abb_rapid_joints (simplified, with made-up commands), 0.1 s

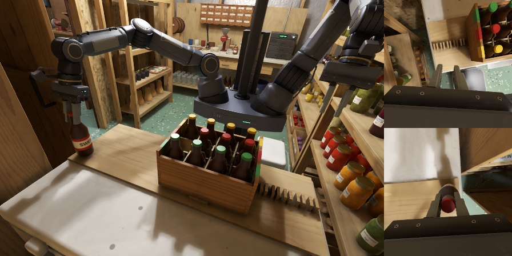R joints 45 51 47 52 -52 70 -9, 612 -500 170, 25 0 -97, 0 -100 0, 26. L joints -13 -2 -13 110 -17 53 -12, 422 267 296, 33 -9 -94, -27 -96 0, 23. Torso joints 582. Base. Camera 979 63 500, -80 -28 -53, -36 93 5
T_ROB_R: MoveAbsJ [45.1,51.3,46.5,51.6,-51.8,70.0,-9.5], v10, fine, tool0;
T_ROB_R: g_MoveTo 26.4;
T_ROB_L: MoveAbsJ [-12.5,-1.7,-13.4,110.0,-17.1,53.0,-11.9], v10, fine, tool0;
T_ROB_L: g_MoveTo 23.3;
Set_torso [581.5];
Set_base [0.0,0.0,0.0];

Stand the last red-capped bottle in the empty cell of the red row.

T_ROB_R: MoveAbsJ [43.6,47.6,47.4,51.2,-50.5,73.9,-8.7], v200, fine, tool0;
T_ROB_R: g_MoveTo 0.0;
T_ROB_L: MoveAbsJ [-12.5,-1.8,-13.5,110.1,-17.1,52.9,-11.9], v10, fine, tool0;
Set_base [0.0,0.1,0.0];
